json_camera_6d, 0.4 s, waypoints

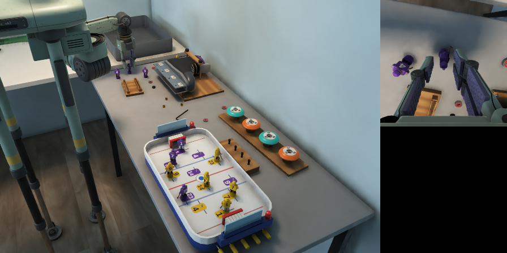R -340 -344 1827, 0 81 59, 82 -33 46, 34. Base. Camera 1608, 0 -81 -59
{"arm": {"position": [-0.340, -0.344, 1.827], "rotation": [-0.569, -0.481, 0.667, 0.822, -0.334, 0.460], "gripper": 0.034}, "base": [0.000, 0.000, 0.000]}

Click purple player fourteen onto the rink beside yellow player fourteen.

{"arm": {"position": [-0.340, -0.344, 1.828], "rotation": [-0.569, -0.482, 0.666, 0.822, -0.334, 0.460], "gripper": 0.000}, "base": [0.000, 0.000, 0.000]}
